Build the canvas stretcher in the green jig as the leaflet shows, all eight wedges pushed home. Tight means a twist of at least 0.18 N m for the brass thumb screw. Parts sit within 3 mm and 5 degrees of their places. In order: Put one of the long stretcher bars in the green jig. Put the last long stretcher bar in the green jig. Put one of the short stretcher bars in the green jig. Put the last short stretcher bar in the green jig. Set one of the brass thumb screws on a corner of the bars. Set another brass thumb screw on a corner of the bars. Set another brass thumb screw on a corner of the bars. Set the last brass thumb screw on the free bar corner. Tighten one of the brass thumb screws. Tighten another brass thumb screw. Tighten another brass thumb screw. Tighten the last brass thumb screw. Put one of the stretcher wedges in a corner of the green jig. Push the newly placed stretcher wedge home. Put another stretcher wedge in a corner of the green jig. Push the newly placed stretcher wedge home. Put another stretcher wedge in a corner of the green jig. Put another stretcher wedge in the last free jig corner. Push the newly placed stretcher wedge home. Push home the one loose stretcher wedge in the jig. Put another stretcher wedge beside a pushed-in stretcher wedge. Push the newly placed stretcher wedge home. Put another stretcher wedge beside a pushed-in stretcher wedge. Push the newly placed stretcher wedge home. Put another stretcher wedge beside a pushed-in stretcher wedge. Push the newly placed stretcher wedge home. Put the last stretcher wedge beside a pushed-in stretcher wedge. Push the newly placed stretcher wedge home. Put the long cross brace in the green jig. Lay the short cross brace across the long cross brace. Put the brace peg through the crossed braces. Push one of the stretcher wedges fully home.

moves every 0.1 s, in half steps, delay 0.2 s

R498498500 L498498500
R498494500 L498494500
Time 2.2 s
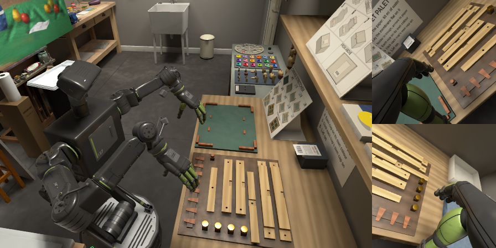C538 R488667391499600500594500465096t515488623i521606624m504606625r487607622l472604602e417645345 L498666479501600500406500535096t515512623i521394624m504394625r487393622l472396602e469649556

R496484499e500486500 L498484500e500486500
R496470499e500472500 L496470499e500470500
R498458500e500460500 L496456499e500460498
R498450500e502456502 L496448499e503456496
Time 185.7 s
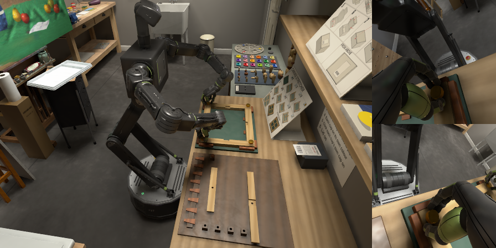C538 R514718502499600500434499575028t515526624i523568626m506570625r490543556l478542551e482640445 L529716593501600499596499527026t517472624i525432625m507430625r490458556l478458551e515654660

R500498502500400500500r500499502l500499501 L493498503500394500500t499503501i499499501r500501506l501502505
R500498502498402500500t500499500r500498504l501498503e554492557 L494498501500396498500l500500503
R500498502498410500500r500497505l501497504 L494498499500404498500l500500502
R498498502500418500500r500499506l500499505 L496498499498414498500r500500502l500500502
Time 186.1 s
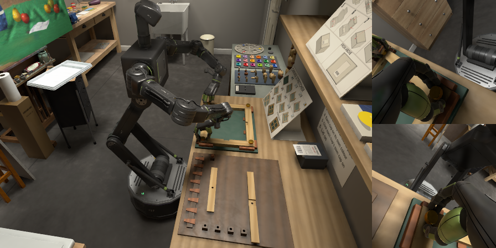C538 R514718503499600500400499510030t515525624i523570626m506570625r490542557l478541552e495639457 L528716594501600501548499588030t516475624i524431625m507430625r490460561l479461555e502651676

R498500502500424500500m501500500 L496498499498420498500r500500501
R498498500498426500500r500500504l500500503e523486529 L493498497500422500500e466504520
R498498500498428500500 L493498495500424502500e465526514
R498498502500448500500r500500502l501500502 L495498495500422500500e462548505
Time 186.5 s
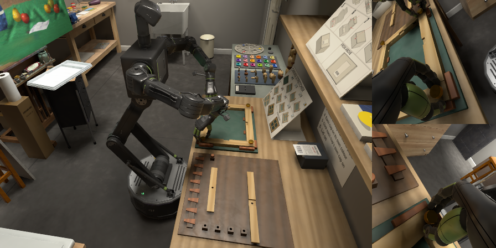C538 R514718503499600499413499450030t515525624i523570626m506569625r490541563l478540557e500637464 L528716594502600502486499599030t516476625i524431626m507430625r490460563l478461557e493649683

R498498502500478500500r500500501 L497498495500418498500e463568493
R498498498 L499498496500422498500e470572484
L500498498500450498500
Lm499502500
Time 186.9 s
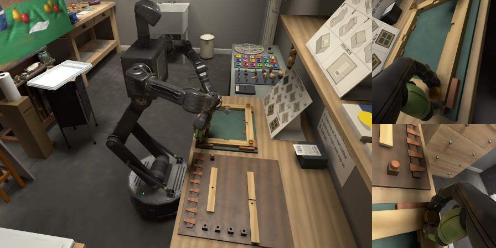C538 R514717503500600499432499426030t515525624i523570626m507569625r490540566l479539559e502635466 L527716594501600502433499574030t516476625i524431626m507429625r490460563l478460557e485661682

L500498500500498500500m499502499
hold
hold
R498498500500506500500t500504501i500494500m500495500 L498498500500506500500t499494500i500506500r500500503l501500502
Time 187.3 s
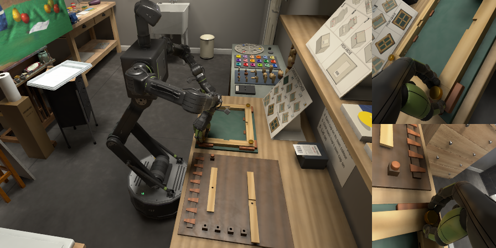C538 R514718503500600499432499427030t515525624i523570626m507569625r490540566l479539559e502635466 L527716594501600502423500564030t516476625i524431626m506431625r490460563l478460557e485663681

R498498500500512500500 L498498500500512500500m501499501
R498498498500514500500t500504500i500494500m500495500 L498498500500514500500i500506500
R498500500500514500500t500501500i500499500m500499500 L498498500500514500500t500498499i500502499m500501500
R498500500500514500500t501507498i500496499m500496498 L498498502500514498500t501493497i499505498m500504498r500500498l500500499
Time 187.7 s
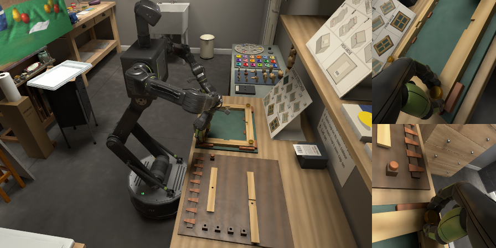C538 R514717503499600499428499431023t515528625i523565626m507566626r490540566l479539559e502635466 L528716594501600502427500568023t515471625i524434626m506430625r490460566l479461559e485662682

R498498500500514500500t502515496i499493498m499493497r500500497l500500497 L498498502500514498500t501490497i499506498m500506498r500500497l500500497
R498498500502514500500t503521493i499489496m499489495 L498498500500514500500t500493498i499505498m500504499
R498498500500518500500r500500497 L498498500500518500500t500492498i499507498m500504499r500500497l501500497
R498498500500542498500i498489497m500489496r500500497l501501498 L498498502502540500500t500489497i499507498m500505499r500500497
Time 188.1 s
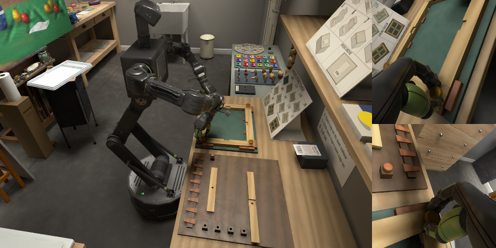C538 R514718503499600499421498439020t515530624i524564626m506565625r490540564l479539558e501636465 L527716594502600502434500575020t516468623i524435625m506432625r490460564l479460557e485660682

R498498498500566498500t502520494l501501498 L497498504502564500500l501499498
R498498498500578500500r500500497l501501498e479504471 L500498502500574500500t500488496i499508498m500507498r500500497l500500498
R496498497500580500500r500500497l500500498 L502500502500576500500t500486495i499510497m500508497l500500498
R496498497500582498500 L502498502500578500500t500483494i498511497m499509497r500499497l500500498
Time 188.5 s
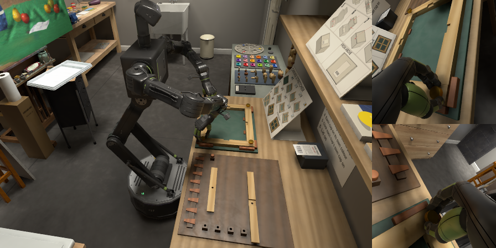C538 R514718503499600499404499471019t515530624i524563625m507565625r490540561l479540555e498638461 L527716594502600502465499593019t516468624i524435625m506432625r490460561l479460555e489655683

R496498497502588498500r500501497l500500498 L502498500500584502500l500499498
R498498498502582500500e457504457 L502498500500590502500r500499498e553514457
R498498498500548500500t504519494i499491497m499490496l500501498 L502498500500594500500r500499498l500499499
Rt504518494r499501499 L502498500500582500500
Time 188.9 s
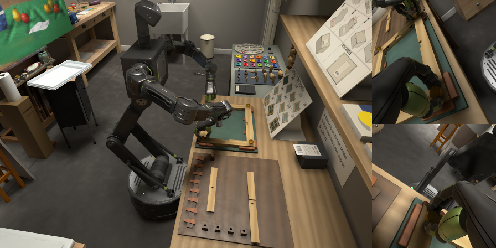C538 R514718503499600500406499534019t513530624i524563625m507565625r490541558l479540553e489640451 L528716594502600501524499597018t516467623i524436625m505433625r490459558l479459552e497657677

L500498500500548500500
Ri498492497r500501499 Lt499483494r499498499l500499499
Rt505518494i498491497r500502499
hold
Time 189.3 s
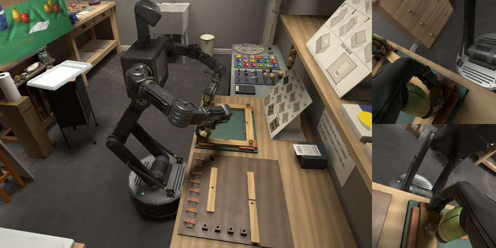C538 R514718503499600499411499546019t513530624i524563625m506565625r490542556l478541551e488639450 L528716594502600499565499576018t516467623i523436625m505433625r490458556l478459551e504659670

R498498498500510500500t505520494i498490497m500489496 L498498498500510500500
R498498498500542500500t505520493 L500498498500542500500
R496498497500560500500 L500498498500560500500
R496498497502542500500 L501498496502542500500
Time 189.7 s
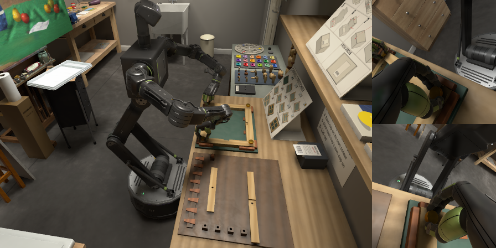C538 R514718503499600499414499551019t514530624i524563625m506565625r490543556l478541551e486640448 L528716594502600499570499571018t516467623i523436625m505433625r490457556l478458551e506660667

Rt505519494 L498498498t497483494m501508497
hold
hold
R498498498498536498500e479492484 L498498498500536500500
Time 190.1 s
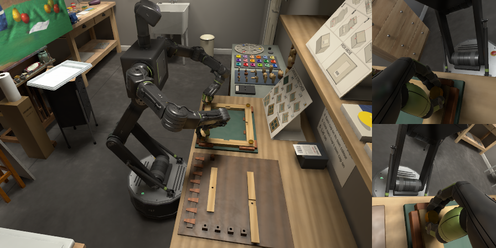C538 R514718503498600500429499571019t513531624i524563625m507566626r490543556l478541551e482640445 L529716594501600499586499552018t517468624i523436625m506434625r490457556l478458551e509661663

R496498497498564500500t507518494 L500498498500564500500
R496498497500548500500 L501498496500548500500
R498498498502520498500 L498498498
L498498500500504500500t495483494i499510497
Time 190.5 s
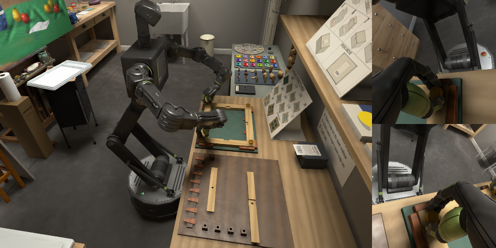C538 R513718503498600500451500587019t513531624i524562625m507566626r490543556l478541551e476639441 L529716594501600499596500526018t517468624i523436625m506434625r490457556l478458551e514661657

Rt508518494m499487495
R500498498500500500500 L498498500500506498500
L498498498500536498500t494483494
L499498496500562500500e529494457
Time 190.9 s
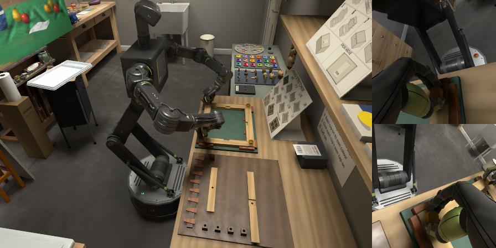C538 R513718503499600501455499589018t514531624i524562625m507566626r490543556l478541551e475639440 L529716594501600499597500523018t518468624i524436625m506434625r490457556l478458551e514661657

L499498496500548500500
L499498496t492484494i499508497
L499498496500504500500
hold
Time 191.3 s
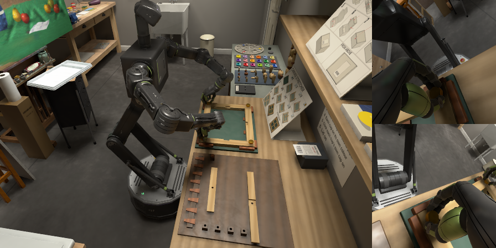C538 R513718503499600501455499589018t514531624i524562625m507566626r490543556l478541551e475639440 L529716594501600499600499492016t519467623i524437625m506434624r490457556l478458551e518660651

hold
R500498500500498500500t505514496i498493498m499490496 L497498495500496500500t494489496i499505499m500506498
R500498500500494500500t502505499i499498499m500496499 L497498495500492500500t497496499i500502500m500502499
Rt500499500i500501500m500501500 Lt500501500i500499500m500499500
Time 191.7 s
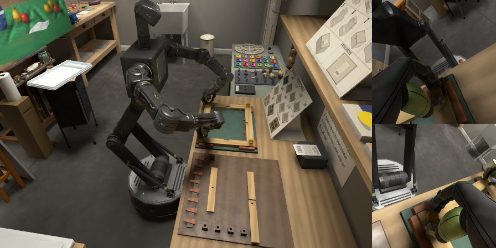C538 R513718503499600500454499589018t514531624i524562625m507566626r490543556l478541551e475639441 L529716594500600499600500492016t519467623i525438625m506433625r490457556l478458551e518660651

Rt500497500i500503500m500503500 L499496496t500503500i500497500m500497500
R500494500t500495500i500504500m500505500 L498492498t499505500i500495500m500495500
R498488500t501492500i500509500m500507499r500498504l500500503 L498488500t497509500i499492500m500493500r500502504l500502503
R498480500i500509499m500505499r500499503l500499503 L498480502t497508501i499492500m500497501l500501503
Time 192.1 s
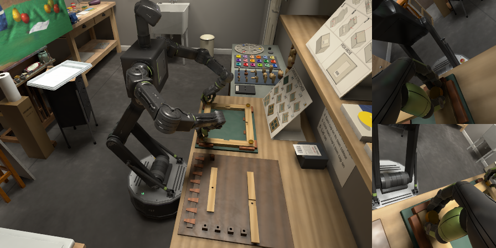C538 R513717502499600500452499588024t514529624i524565626m507569626r490543556l478541551e475639441 L529716593500600499600500495022t519470624i525435625m506431625r490457556l478458551e518660651

R498472502i500505499m500501499r500498507l501498506 L500472502i499496500r500502507l501502506e507478503
R502468500498504500500i500501500r500499504 L506466501500496500500t498502500l501501503e511468504
R508468500498512500500i500498500m500498500r500500504l500500503 L515466499500486500500t499501500r500500504e509472504
R508478500500538500500r500500502l500500502 L527474495500460500500r500500502l500500502e500484512
